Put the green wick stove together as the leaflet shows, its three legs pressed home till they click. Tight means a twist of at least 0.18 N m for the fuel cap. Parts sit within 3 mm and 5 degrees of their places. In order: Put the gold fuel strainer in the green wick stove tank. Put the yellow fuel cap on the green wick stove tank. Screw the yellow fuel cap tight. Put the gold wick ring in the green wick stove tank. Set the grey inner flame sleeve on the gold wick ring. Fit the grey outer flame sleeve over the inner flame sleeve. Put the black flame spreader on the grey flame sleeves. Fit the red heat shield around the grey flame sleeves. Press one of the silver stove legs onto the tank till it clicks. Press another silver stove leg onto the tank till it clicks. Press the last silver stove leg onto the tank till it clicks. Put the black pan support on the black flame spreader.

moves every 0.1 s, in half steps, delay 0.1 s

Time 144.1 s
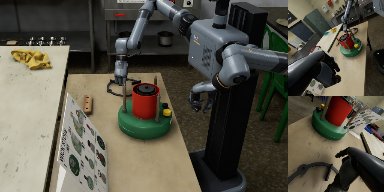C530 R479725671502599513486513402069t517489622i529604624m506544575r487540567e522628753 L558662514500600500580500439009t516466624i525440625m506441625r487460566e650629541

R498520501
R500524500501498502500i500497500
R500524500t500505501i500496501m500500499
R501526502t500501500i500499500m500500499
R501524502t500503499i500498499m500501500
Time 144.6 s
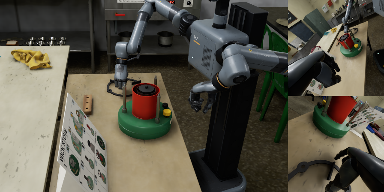C530 R478730671501599514486514402053t517500624i528594626m506544575r487540567e519630751 L558662514500600500580500439009t516466624i525440625m506441625r487460566e650629541

R500514500i500499499m500500501
Rt500504500i500497500
Rt500506500i500495500
Rt500506500
Ri500496500
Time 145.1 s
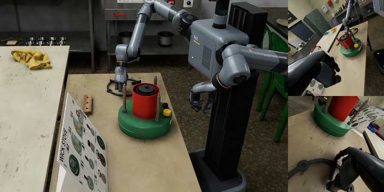C530 R478734671501599513487513402046t517505624i528590625m506544575r487540567e518631751 L558662514500600500580500439009t516466624i525440625m506441625r487460566e650629541

Rt500504500i500495500
Rt500504500i500495500
Ri500495500
Rt500505500i499493500m500500499
Rt501517499i499482498m500500497r500500497
Rt502528496i498472495
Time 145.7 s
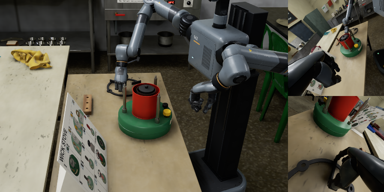C530 R478734671501599513486514402037t517510623i527584625m506544575r487540567e518631751 L558662514500600500580500439009t516466624i525440625m506441625r487460566e650629541

Rt502529495i497470494m500500497r500500497
Rt503531494i498469494m500500497r500500497
Rm500500497r500500497
Rm500500497r500500497
Rm500500497r500500497
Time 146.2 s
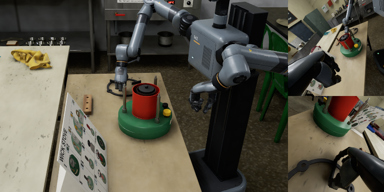C530 R478734671501599513486513402035t516512624i527583625m506544570r487540561e518631751 L558662514500600500580500439009t516466624i525440625m506441625r487460566e650629541

hold
Rm500500497r500501498
hold
Rm500500497r500501498
hold
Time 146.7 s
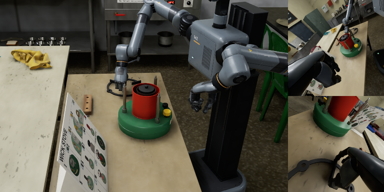C530 R478734671501599513486513402035t516512624i527583625m506544565r487541558e518631751 L558662514500600500580500439009t516466624i525440625m506441625r487460566e650629541

hold
R500498500t504530494m500501499r500501499
R500496500
R500494500
R500492500
R500490500
R499490498
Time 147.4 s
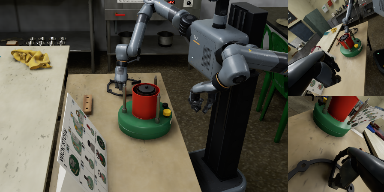C530 R478733672501599513486513402035t516512624i527583625m506545563r486543556e519631751 L557662514500600500580500439009t516466624i525440625m506441625r487460566e650629541

R499486498
R500482500
R502470499
R502452499
R500428500
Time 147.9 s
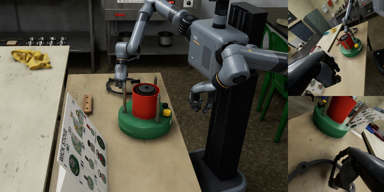C530 R478729671501599512486512402036t515512624i527583625m506545563r486543556e520630752 L557662514500600500580500439009t516466624i525440625m506441625r487460566e650629541

R499406498
R501388494504502499500
R502376489504506499500t506530494i497469493
R505372472503510498500
R510378454503512498500
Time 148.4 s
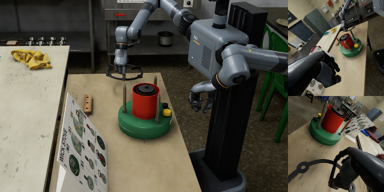C530 R478704670501599512484512402036t515512624i527583625m506545563r486543556e529625757 L557662514500600500580500439009t516466624i525440625m506441625r487460566e650629541

R515394429504514499500e477476477
R521412409504514499500e459470460
R524436392503514501500e446466445
R525452384503516501500e437468429
R528464380503518501500e437466414
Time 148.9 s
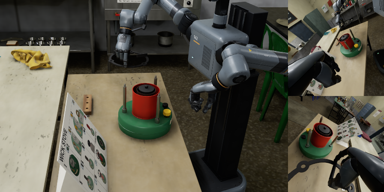C530 R483678650503599512472513405036t516512624i527583625m506545563r486543556e523618749 L557662514500600500580500439009t516466624i525440625m506441625r487460566e650629541

R528472377502518499500e442464404
R528474377500518500500t506531493e448466395
R529474374501518502500e457468389
R530472376501518502500e468470381
R529472374500516500500e480472378
